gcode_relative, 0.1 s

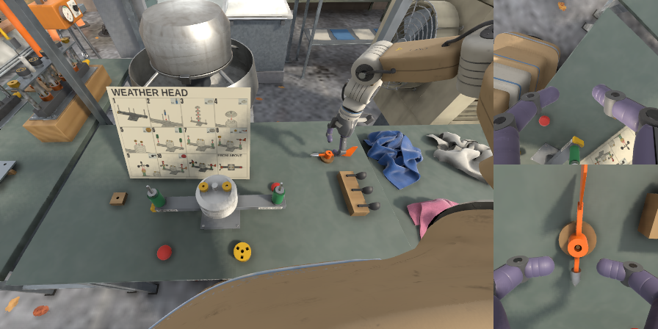R 407 -482 60, 0 1 -100, -94 34 0, 38, tips 0 -27 130, 0 27 130. L 317 412 266, 0 0 -100, 94 34 0, 33, tips 0 25 146, 0 -24 146. Base. Camera 85 -27 598, 55 -22 -81, -37 -93 0

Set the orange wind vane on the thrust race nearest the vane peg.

T1 G91 G1 X-1.9 Y0.7 Z-11.1 A0.0 B0.1 C-0.5 S37.5
